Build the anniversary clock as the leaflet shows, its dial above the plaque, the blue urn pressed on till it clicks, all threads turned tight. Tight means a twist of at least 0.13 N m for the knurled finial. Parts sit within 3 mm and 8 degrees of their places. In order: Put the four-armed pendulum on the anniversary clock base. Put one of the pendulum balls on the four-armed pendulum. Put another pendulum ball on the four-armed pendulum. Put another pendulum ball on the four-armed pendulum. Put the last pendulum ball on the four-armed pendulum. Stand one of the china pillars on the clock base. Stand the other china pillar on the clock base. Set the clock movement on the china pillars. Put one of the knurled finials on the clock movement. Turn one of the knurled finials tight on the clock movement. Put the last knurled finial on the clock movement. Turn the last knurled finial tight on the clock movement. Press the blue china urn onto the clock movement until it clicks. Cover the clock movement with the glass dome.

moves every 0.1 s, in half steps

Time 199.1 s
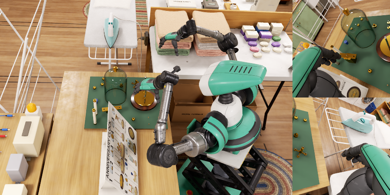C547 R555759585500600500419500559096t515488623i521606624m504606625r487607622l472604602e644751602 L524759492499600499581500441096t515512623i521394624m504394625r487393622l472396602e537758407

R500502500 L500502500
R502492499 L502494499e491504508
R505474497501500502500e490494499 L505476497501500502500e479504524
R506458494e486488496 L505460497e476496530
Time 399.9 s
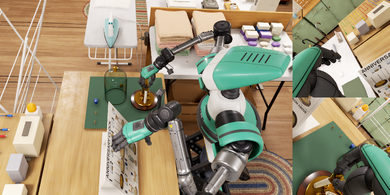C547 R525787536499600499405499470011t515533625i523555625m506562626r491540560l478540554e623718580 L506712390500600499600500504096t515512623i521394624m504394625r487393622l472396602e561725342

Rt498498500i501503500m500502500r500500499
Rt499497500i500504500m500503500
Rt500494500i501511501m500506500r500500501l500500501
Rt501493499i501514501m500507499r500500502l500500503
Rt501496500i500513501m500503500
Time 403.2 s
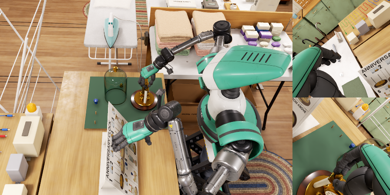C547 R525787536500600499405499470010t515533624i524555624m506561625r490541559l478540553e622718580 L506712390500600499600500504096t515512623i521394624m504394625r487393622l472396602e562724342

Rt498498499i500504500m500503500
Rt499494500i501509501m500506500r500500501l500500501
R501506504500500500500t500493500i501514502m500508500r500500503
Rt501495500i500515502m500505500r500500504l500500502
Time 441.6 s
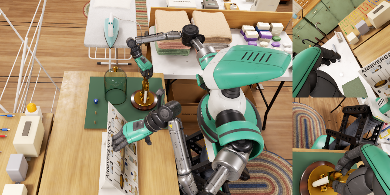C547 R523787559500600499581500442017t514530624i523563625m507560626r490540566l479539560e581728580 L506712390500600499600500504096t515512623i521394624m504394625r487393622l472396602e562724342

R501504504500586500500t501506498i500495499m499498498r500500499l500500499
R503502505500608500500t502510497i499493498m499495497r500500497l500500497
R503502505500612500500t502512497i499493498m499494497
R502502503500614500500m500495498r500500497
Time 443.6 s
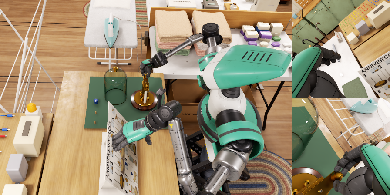C547 R523788559499600498450501587013t513531624i524560626m506559625r490543556l478541551e609725583 L506711390500600499600500504096t515512623i521394624m504394625r487393622l472396602e562724342

R499502498502612499500
R497502500500592497500
R497500500500564497500
R498500501500548497500
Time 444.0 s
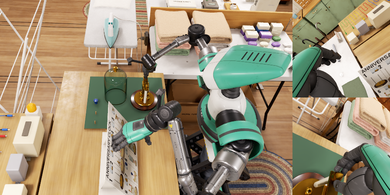C547 R523788559499600500519500598013t513532624i524561626m506559626r490543556l478541551e589728582 L506712390500600499600500504096t515512623i521394624m504394625r487393622l472396602e562724342

R500502500499544498500t506511497
R499502498499544498500t506510497e465492493 Le498500501
R498502501499534498500t502505499i499497499m500498499
Rt499500500i500499500m500500501
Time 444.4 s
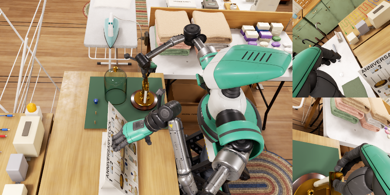C547 R523788559499600500545500589014t514532624i524561626m506560626r490543556l478541551e583727581 L506712390500600499600500504096t515512623i521394624m504394625r487393622l472396602e562724342

Rt498498500i500501500m500501500
Rt499498500i500502500m500502500
Rt500497500i500502500m500502500
Rt500497500i500503500m500503500
R500502500500500500500t501496500i500505499m500508499r500499502l501498502
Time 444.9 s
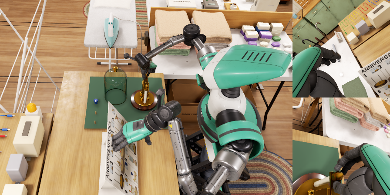C547 R523788559500600500545501589020t513528624i524564626m506563626r490543556l478541551e582727581 L506712390500600499600500504096t515512623i521394624m504394625r487393622l472396602e562724342

Rm500508499r500498506l500498505
Rt502498500i500503500r500498504
Rm500501500r500497504
Rm500498500r500498503l500500502
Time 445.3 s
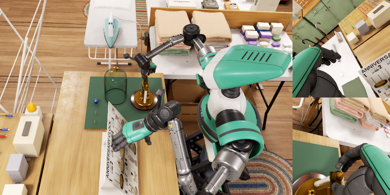C547 R523787559500600500545500589029t514526624i524568625m506570625r490541561l478539555e582727581 L506712390500600499600500504096t515512623i521394624m504394625r487393622l472396602e562724342

Rr500498503
Rr500500502l501500502
Rr500500502
R502502503l501500502
Rr500501501l500500502
Rr500501501
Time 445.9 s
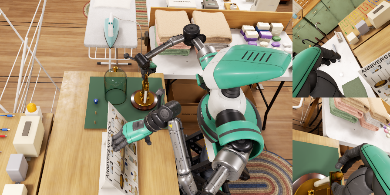C547 R523787559500600500545500589028t515526624i524568626m506568625r490539565l479539559e582727581 L506712390500600499600500504096t515512623i521394624m504394625r487393622l472396602e562724342

R502504503500470500500
R502504503500426500500
R504502502500398500500
R504502502498390501500e604506512
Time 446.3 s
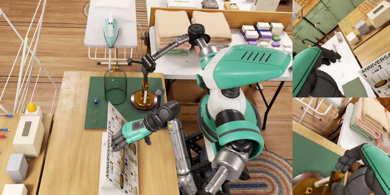C547 R523788559500600499501501600028t515526624i524568626m506568625r490540565l479539559e592727583 L506712390500600499600500504096t515512623i521394624m504394625r487393622l472396602e562724342

R504502502498388501500e621510505 Le502498499
R501502502501386502500
R501500502500388503500
R504504502498392501500e609504477
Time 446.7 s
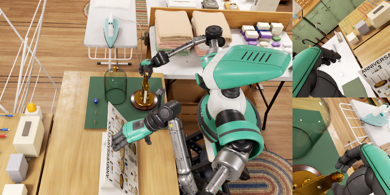C547 R523788559501600500433501575028t515526624i524568626m506568625r490540565l479539559e617728582 L506711390500600499600500504096t515512623i521394624m504394625r487393622l472396602e562724342

R502502503498398501500e580490478
R502502503500408503500e546456485
R501502504500414503500e519440492
R499500506497420502500
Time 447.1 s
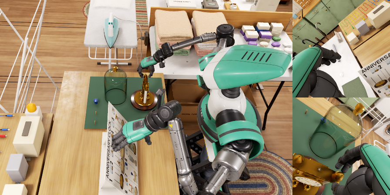C547 R523788559501600501400501503028t515526624i524568626m506568625r490540565l479539559e628721579 L506711390500600499600500504096t515512623i521394624m504394625r487393622l472396602e562724341

R501502504497424502500
R498500504498426501500
R500502503498418501500
R501502502498408501500
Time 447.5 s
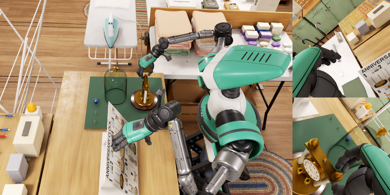C547 R523788559501600500415501448028t515526624i524568626m506568625r490540565l479539559e624722580 L506712390500600499600500504096t515512623i521394624m504394625r487393622l472396602e562724342

R501502502498400501500
R500502500500394500500
R500502500500390500500
R500502500500388500500
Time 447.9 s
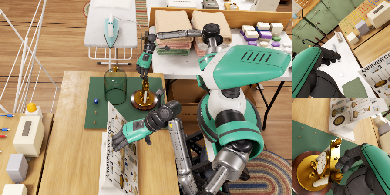C547 R523788559500600500476500403028t515526624i524568626m506568625r490540565l479539559e607726583 L506712390500600499600500504096t515512623i521394624m504394625r487393622l472396602e562724342

R501504502500386500500
R501504502500386500500
R501504502502388499500t500504501i500494500m500495500
R501504502502388499500
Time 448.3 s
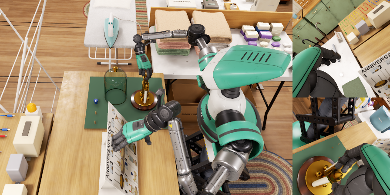C547 R523787559499600499557499418026t515526624i524567626m506567625r490540565l479539559e587728582 L506712390500600499600500504096t515512623i521394624m504394625r487393622l472396602e562724342

R502504503502412499500t500504500i500494500m500495500e446500486
R502502503503458500500t500506500i499494500m500495500
R502502503503490500500t500506500i499498500m500495500
Rt500505500m500495500
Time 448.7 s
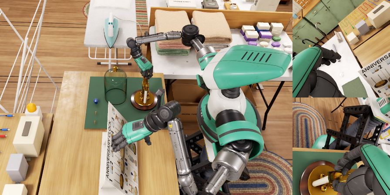C547 R523787559499600499584500446016t515531625i524562626m506560625r490540565l479539559e581728580 L506712390500600499600500504096t515512623i521394624m504394625r487393622l472396602e562724341

R501504504502524499500t500500499i500499499m500495500
R502504503502570499500t501505498i500495498m500499499
R502504503500602500500t502510497i499492498m500497498r500500499l500500499
R503504505498612501500t502515496i499491498m500495497r500500497l501500497
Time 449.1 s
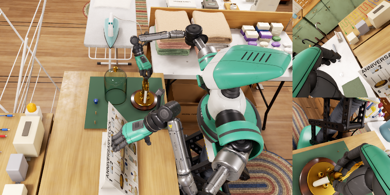C547 R523788559500600500553500415014t514531624i524561626m506559625r490540565l479539559e588727582 L506712390500600499600500504096t515512623i521394624m504394625r487393622l472396602e562724341

R503502505498612501500t503515496m500494497
R503502505500612500500r500500497e599494508
R502502503500614500500r500500497l501500498
R504504502498614501500i498492497m499493497l500500498
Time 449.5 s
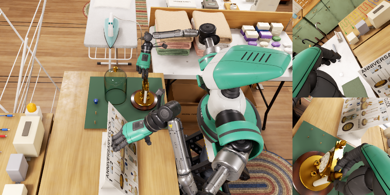C547 R522788559501600501473501404013t513533624i525561626m507559625r491540562l479539556e607726583 L506712390500600499600500504096t515512623i521394624m504394625r487393622l472396602e562724342

R504502502500610503500t505514496r500500497l500500498e597486485
R504502502500604503500r500500497l500500498
R504502502500598503500
R503502500498586501500r499501498l500501498
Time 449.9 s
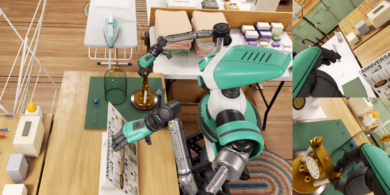C547 R523788560500600500418500443012t514533624i524561626m506559625r491540559l479539554e624721580 L506711390500600499600500504096t515512623i521394624m504394625r487393622l472396602e562724342

R503502500498576501500
R502502499500574500500e515478494
R503502498500576500500r500501499l500501499e509514499
R502502499501578502500e501544504
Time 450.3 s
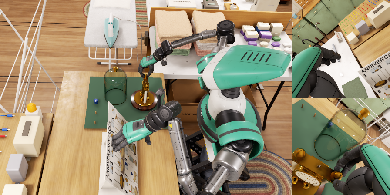C547 R523788560501600499400501505012t514533624i524561626m506558625r490541557l478541552e627718578 L506712390500600499600500504096t515512623i521394624m504394625r487393622l472396602e562724342

R500504497501584502500e478546511
R500502497500598500500t505514496i498491497r500502499l500501499
R499502498500610500500
R496502498501612502500
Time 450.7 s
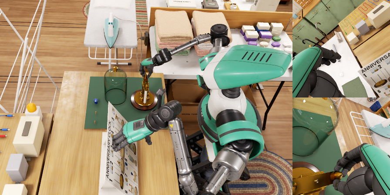C547 R523788560501600499427501569012t514532624i524561626m506558625r490542556l478542551e617725582 L506711390500600499600500504096t515512623i521394624m504394625r487393622l472396602e562724341

R496502498503612500500
R497502500502614499500
R497502500502604499500
R497500500502584499500
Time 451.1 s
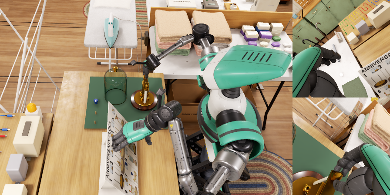C547 R523788559500600499500501600012t514532625i524561625m506558625r490543556l478542551e593727583 L506711390500600499600500504096t515512623i521394624m504394625r487393622l472396602e562724341

R497500500500566500500
R496502501500558500500
R496502501500546500500t503508498i499495499m500497499e463492492
R497502502501526502500t500501500i500499500m500499500
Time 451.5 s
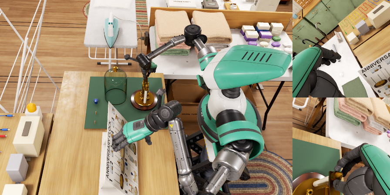C547 R523788559500600499542501591013t514532624i524561626m506559625r490543556l478542551e583727581 L506711390500600499600500504096t515512623i521394624m504394625r487393622l472396602e562724341

R497500502501508502500t500499500i500501500m500501500
Rt501498500i500501499m500501499
Rt501498499i500502499m500502499
Rt501497500i500503500m500502500
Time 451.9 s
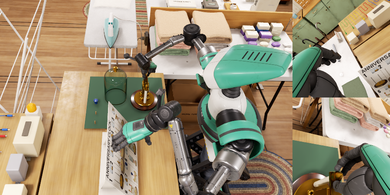C547 R523788559500600500545500589017t513530624i524563625m506561625r490543556l478542551e582727581 L506712390500600499600500504096t515512623i521394624m504394625r487393622l472396602e562724341

Rt501494500i500506500m500507500r500498502l500499501
Rt501496500i500504500m500507500r500498506l501498505
Rr500500505l500499503
Rt501500500m501501500r500499503l501498506
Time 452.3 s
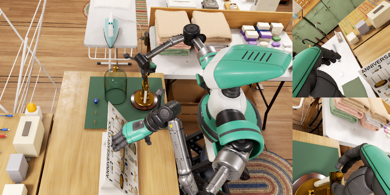C547 R523787559500600500545500589028t514525624i524568625m506568625r490541560l478540554e582727581 L506712390500600499600500504096t515512623i521394624m504394625r487393622l472396602e562724341

Rr500500502
Rr500500502
Rr500500502l500500502
Rr500500502
Rr500500502
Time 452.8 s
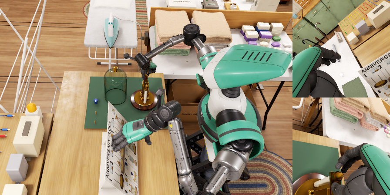C547 R523787559500600500545500589027t515526624i524568625m507568625r490541563l478539559e582727581 L506712390500600499600500504096t515512623i521394624m504394625r487393622l472396602e562724341

R501504502500480500500r500500502
R502504503500436500500
R504502502500402500500r500499501
R504502502498390501500e601506512
